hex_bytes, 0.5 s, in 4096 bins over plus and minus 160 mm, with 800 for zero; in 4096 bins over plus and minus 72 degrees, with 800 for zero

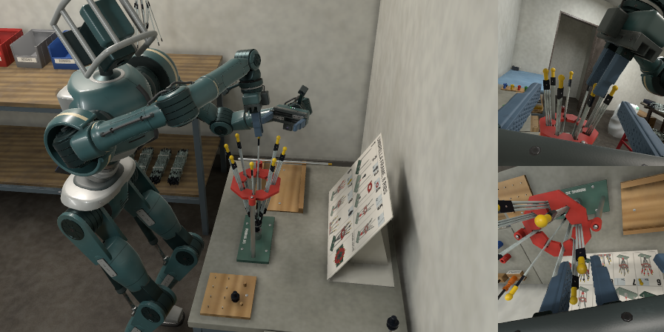R 14 789 1294, 14 95 -26, 12 25 96, 24. L 80 805 1361, -41 -23 -88, -90 -2 43, 95. Base. Camera 1149, -1 58 82, 100 2 0

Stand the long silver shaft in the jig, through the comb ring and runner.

83B63755B7EC890ABBC7D6167C0453AEF6D871CBA9800800800
